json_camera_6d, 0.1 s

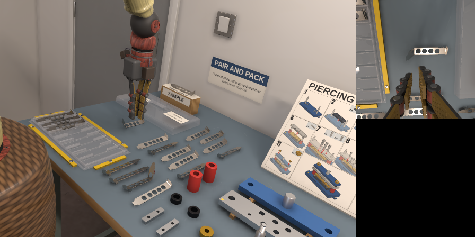R -135 -19 965, -16 89 43, 68 -22 70, 13. Base. Camera 485, 16 -89 -42
{"arm": {"position": [-0.135, -0.019, 0.965], "rotation": [-0.714, -0.406, 0.570, 0.682, -0.221, 0.697], "gripper": 0.013}, "base": [0.000, 0.000, 0.000]}

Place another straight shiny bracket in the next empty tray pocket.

{"arm": {"position": [-0.080, -0.010, 0.966], "rotation": [-0.713, -0.395, 0.579, 0.685, -0.218, 0.695], "gripper": 0.013}, "base": [0.000, 0.000, 0.000]}
